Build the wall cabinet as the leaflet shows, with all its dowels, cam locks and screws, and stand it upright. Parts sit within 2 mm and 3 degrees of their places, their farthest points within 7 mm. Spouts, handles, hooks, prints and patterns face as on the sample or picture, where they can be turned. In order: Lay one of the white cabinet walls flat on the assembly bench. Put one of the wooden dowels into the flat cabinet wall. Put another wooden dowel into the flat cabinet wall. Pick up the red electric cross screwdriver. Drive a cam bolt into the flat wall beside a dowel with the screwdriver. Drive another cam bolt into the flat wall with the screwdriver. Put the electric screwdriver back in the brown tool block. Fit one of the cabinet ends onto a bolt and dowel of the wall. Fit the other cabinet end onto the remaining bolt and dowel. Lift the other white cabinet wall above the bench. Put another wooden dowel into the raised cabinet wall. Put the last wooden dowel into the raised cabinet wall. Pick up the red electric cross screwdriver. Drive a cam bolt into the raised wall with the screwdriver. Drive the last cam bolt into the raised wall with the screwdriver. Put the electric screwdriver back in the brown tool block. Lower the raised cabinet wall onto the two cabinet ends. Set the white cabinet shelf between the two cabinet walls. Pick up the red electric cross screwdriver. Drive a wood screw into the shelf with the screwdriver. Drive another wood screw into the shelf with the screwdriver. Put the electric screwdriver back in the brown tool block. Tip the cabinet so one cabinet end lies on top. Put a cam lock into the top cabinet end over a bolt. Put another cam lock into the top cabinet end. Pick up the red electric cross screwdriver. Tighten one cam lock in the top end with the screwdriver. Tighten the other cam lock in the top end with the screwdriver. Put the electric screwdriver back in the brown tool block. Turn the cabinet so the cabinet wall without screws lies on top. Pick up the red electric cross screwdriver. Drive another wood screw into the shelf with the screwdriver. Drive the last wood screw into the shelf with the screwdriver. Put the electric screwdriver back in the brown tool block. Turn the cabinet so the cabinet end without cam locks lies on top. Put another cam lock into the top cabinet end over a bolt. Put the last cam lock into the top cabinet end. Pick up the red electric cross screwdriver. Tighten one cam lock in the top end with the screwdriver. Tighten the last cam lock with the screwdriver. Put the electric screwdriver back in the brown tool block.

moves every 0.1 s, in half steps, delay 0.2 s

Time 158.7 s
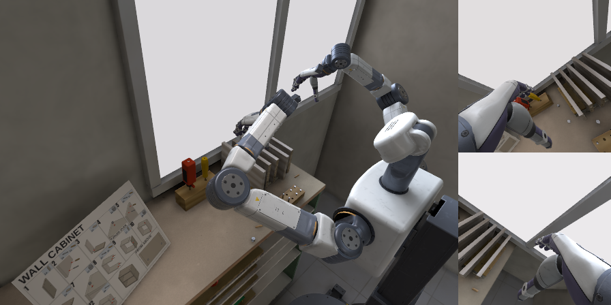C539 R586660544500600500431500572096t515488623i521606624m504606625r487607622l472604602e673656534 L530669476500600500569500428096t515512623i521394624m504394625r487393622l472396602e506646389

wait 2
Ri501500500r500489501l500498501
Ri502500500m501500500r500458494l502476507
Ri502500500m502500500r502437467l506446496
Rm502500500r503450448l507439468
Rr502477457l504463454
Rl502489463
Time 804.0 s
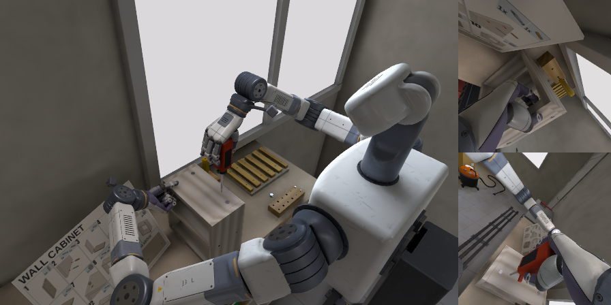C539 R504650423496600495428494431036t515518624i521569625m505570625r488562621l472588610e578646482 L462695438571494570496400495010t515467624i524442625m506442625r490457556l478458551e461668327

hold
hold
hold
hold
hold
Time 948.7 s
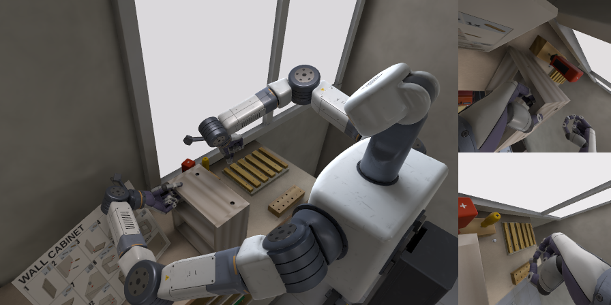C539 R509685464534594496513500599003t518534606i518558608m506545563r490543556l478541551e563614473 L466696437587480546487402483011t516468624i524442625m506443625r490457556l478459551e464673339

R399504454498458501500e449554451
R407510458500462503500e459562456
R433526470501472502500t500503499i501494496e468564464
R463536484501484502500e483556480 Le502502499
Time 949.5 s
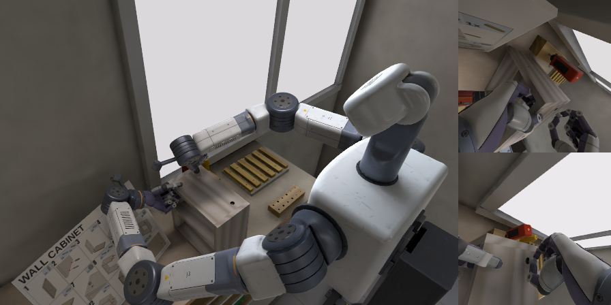C539 R482690451534594508476500597003t518533606i518558608m506545563r490543556l478541551e547629457 L466696437587480546487402483011t516468624i524442625m506443625r490457556l478459551e464673339

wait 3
R500502503
hold
hold
R498504504
R498506504
R498508504e500518500
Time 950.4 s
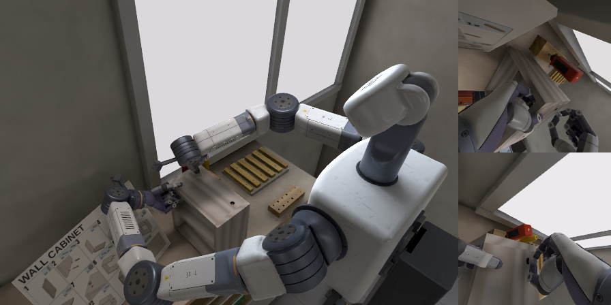C539 R482690452533594509476500597003t518533606i518558608m506545563r490543556l478541551e547630457 L466696437587480546487402483011t516468624i524442625m506443625r490457556l478459551e464674339

R500508503e501522502
R500508503
R500508503
hold
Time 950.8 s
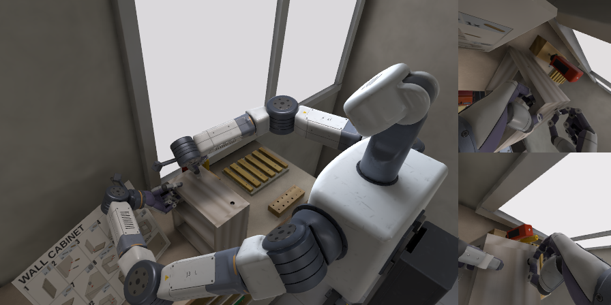C539 R482691452533594508476500597003t518533606i518558608m506545563r490543556l478541551e547632457 L466696437587480546487402483011t516468624i524442625m506443625r490457556l478459551e464673339

hold
hold
hold
R500502500
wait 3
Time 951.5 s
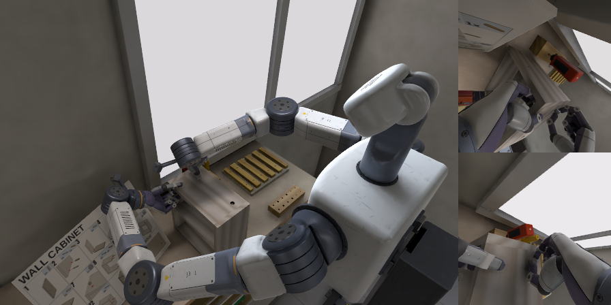C539 R482692452533594509476500597003t518533606i518558608m506545563r490543556l478541551e547633457 L466696437587480546487402483011t516468624i524442625m506443625r490457556l478459551e464674339

hold
R500504500
hold
hold
R500502503
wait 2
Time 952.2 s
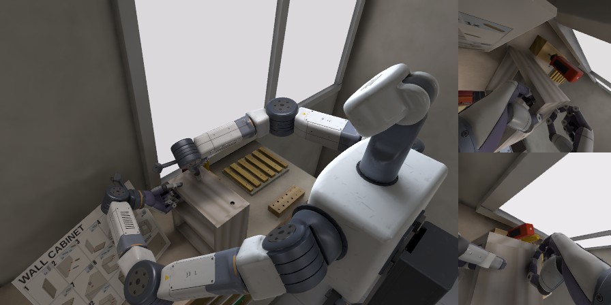C539 R482693452533594509476500597003t518533606i518558608m506545563r490543556l478541551e547633457 L466696437587480546487402483011t516468624i524442625m506443625r490457556l478459551e464674339

R498502501
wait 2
R498502501
R497504503
hold
R498504501
R500502500
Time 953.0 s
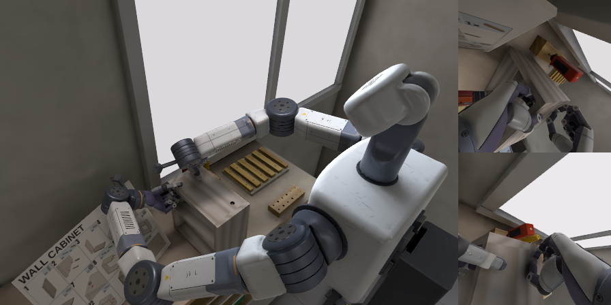C539 R482693452533594509476500597003t518533606i518558608m506545563r490543556l478541551e547634457 L466696437587480546487402483011t516468624i524442625m506443625r490457556l478459551e464674339

hold
R500504500
R501504502 Lt499463481i496515494m500507497
hold
R500504503
L502512499498500501500
R498504501
R498506501
hold
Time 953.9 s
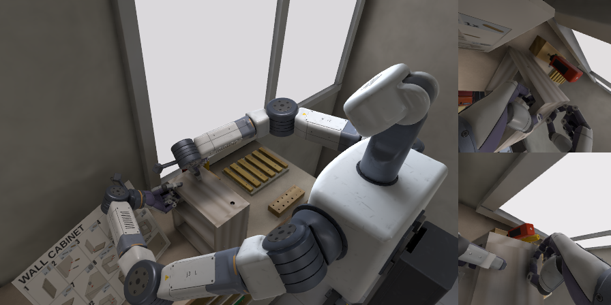C539 R482693452533594509476500597003t518533606i518558607m506545563r490543556l478541551e547634457 L466696437587480546487402483011t515468624i522441625m507442625r490457556l478459551e464673339

hold
R498500501
Ri501495498
hold
R498502501
R498500501
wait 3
Rt500503499i501496499
Rt500501500i500499500
Rt500499500i500501500
Rt500496501i499504500
Ri500503499
Rt500497500
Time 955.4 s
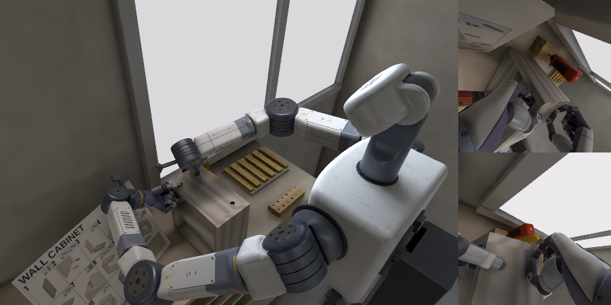C539 R482693452533594509476500597004t518533607i518559608m506545563r490543556l478541551e547634457 L466696437587480546487402483011t515468624i522441625m507442625r490457556l478459551e464673339

Rt500500499i500502500m500500501
R500502500
Rm500499504r500499504l500499502
Rt500501500m500499506r500499503l501497503
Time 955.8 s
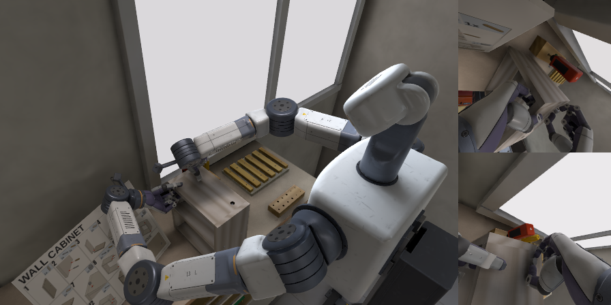C539 R482693452533594508476500597009t518529607i518562608m506545563r490543556l478541551e547634457 L466696437587480546487402483011t515468624i522441625m507442625r490457556l478459551e464673339

R500498503
R500488503r500500502l501499502
R498480504m500500502
R500484503m500499503r500500502l500500502
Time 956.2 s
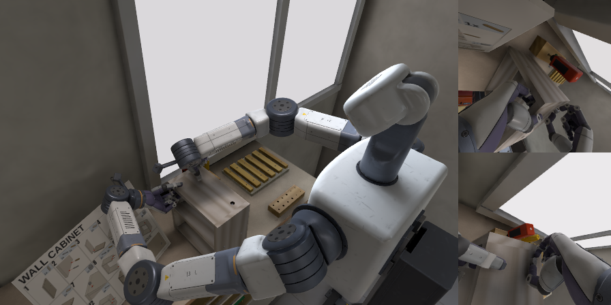C539 R482693452533594509476500597008t518530607i518563608m506544569r490542559l479539554e547634457 L466696437587480546487402483011t515468624i522441625m507442625r490457556l478459551e464673339

Rm500499504r500500502
R498500501m500500503l500500502
Rm500500502r500500502
Rt500501500i500499500r500499504l501500503
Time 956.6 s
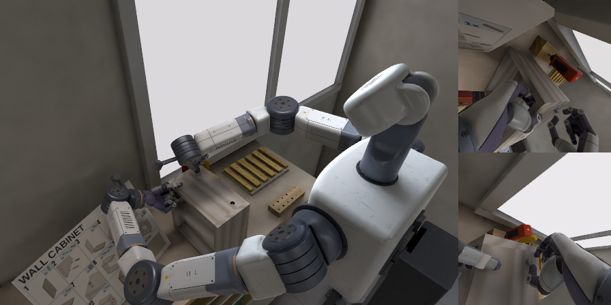C539 R482690452533594508476500597007t518531607i518563608m506543572r490542562l478539556e547632458 L466696437587480546487402483011t515468624i522441625m507442625r490457556l478459551e464673339

Rt499505500i500495500m500500501
R498500501 Lt500463481i499514495
Rt500504500i501495500
Ri501495500
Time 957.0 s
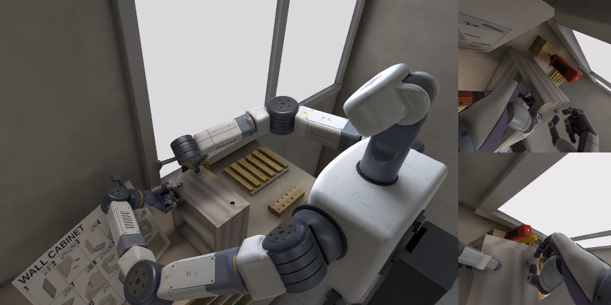C539 R482690452533594508476500597003t517533607i518560608m506543574r490541565l479539559e547632457 L466696437587480546487402483011t515468624i522441625m507442625r490457556l478459551e464673339

Ri501495500
Rt500496500i500495500
Rt500499499i500498499
Rt501506496i501494496m500500498r500500498l500501499
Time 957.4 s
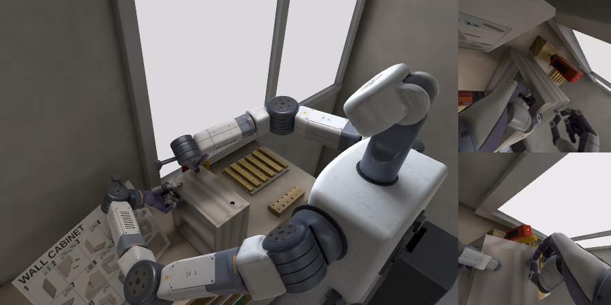C539 R482690452533594509476500597000t518536607i519554608m506543574r490541566l479539559e547632457 L466696437587480546487402483011t515468624i524441625m507442625r490457556l478459551e464673339

Rt500504500i500498500m500501500r500499500l500501500
Rt500504501i500499501m500500501
Rt500503501r500500501l500500501
Rt500504500
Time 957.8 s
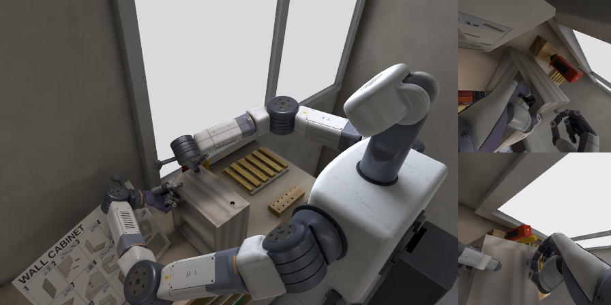C539 R482690452533594509476500597000t518538606i519551608m506544574r490540565l479539559e547632457 L466696437587480546487402483011t515468624i524441625m507442625r490457556l478459551e464673339

R498504501t500501499i500498499
R498508501t500502498i500497498m500500498r500500498l500500498
R500512500m500500497r500500497
R500514500t500502499m500500497r500500497l501500497
R500516500m500500497r500500497
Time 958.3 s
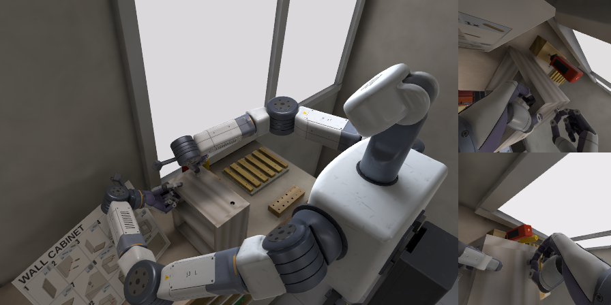C539 R482691452533594509476500597000t517540606i519551608m506543573r490540565l478539559e547633457 L466696437587480546487402483011t515468624i524441625m507442625r490457556l478459551e464673339

R498516501m500500497r500501498l500501498
R498514501
R498514501r500501499
R498514501t501505498i501495498
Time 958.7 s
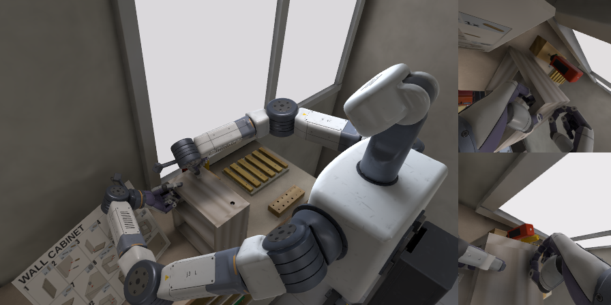C539 R482693452533594509476500597000t517539606i519551607m507543569r490541561l479540556e547634457 L466696437587480546487402483011t515467624i524441625m507442625r490457556l478459551e464673339

Rt502511494i502491495m500501499r500500499l501500499
Rt503515491i503487492m500500497r500501498l501500498
Rr500501497
Rm500500497l500501498
R500508500t502514492l500500498
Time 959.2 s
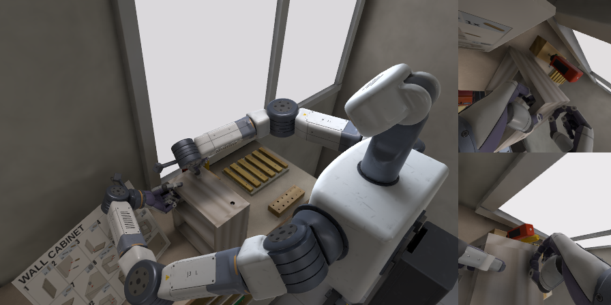C539 R482693453533594509476499597000t518540605i520550606m507544567r490542560l479540554e547634457 L466696437587480546487402483011t515467624i524441626m507442625r490457556l478459551e464673339

R500482503t501507496i501495496m500500501r500499501l500500501
R507458512t500496500i499507500m500498504l500500503
R527454542t500489502i498515501m500500507r500498507l500499504e530466543
R550472573t500488503i498514502l500499502e551460564
R564490592m499501504l500500502e566460573
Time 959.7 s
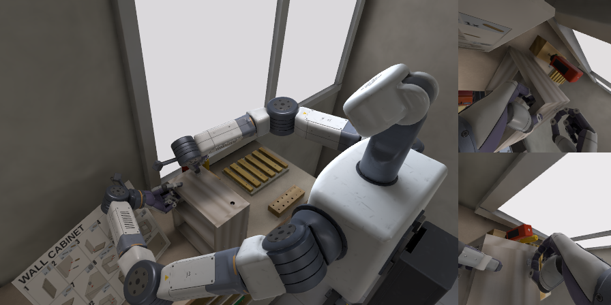C539 R482690453533594509476500597000t517540605i519552606m507543567r490541559l478541554e548633458 L466696437587480546487402483011t515468624i524441626m507442625r490457556l478459551e464673339

R564498595t500497500m499500503r500500502l500500502e568472569 L502512499
R564504592t500499499e572488565
R561506592500502500500m500500501e576492559
R561524589499504506500l500500501
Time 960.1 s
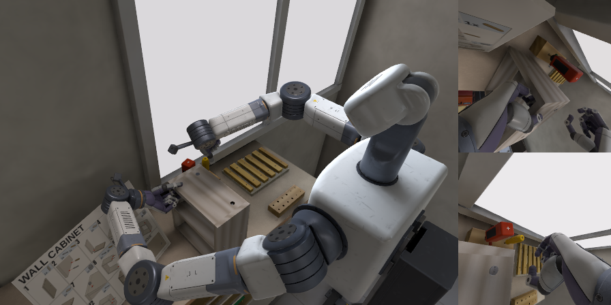C539 R493686469533594509476500597011t517529607i517565608m506543573r490540565l478540557e559626471 L466696437587480546487402483011t515468624i524441626m507442625r490457556l478459551e464674339

R558542582501510510500
R545570564500516516500l501499501
R533594543499522521500l501499501
R518608522501524526500e523558509
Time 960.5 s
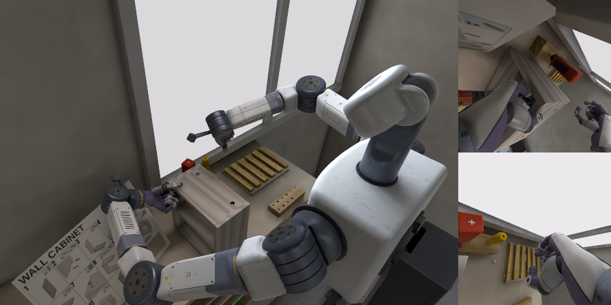C539 R505690486530595507479499598011t517528606i517566608m506543574r490540566l478540559e574627482 L466696437587480546487402483011t515467624i524441626m507442625r490457556l478459551e464674339

R509610511501526526500e517564502
R505612506502526527500e515576496
R507614505502526527500
R507614505502526527500
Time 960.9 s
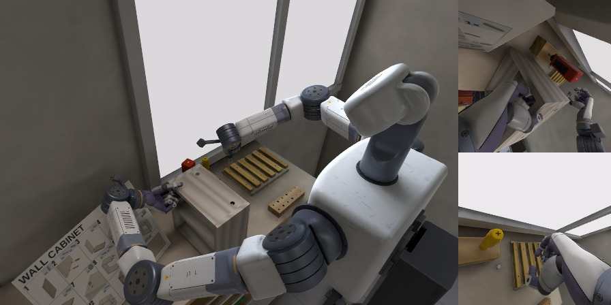C539 R510710492516599504495497600011t517528606i517566608m506543574r490540566l479539559e580638485 L466696437587480546487402483011t515467624i524441626m507442625r490457556l478459551e464673339

R505612503499526527500
R504610502499526527500e509568480
R507604502501524526500e505560478
R505584503501518520500e502546480
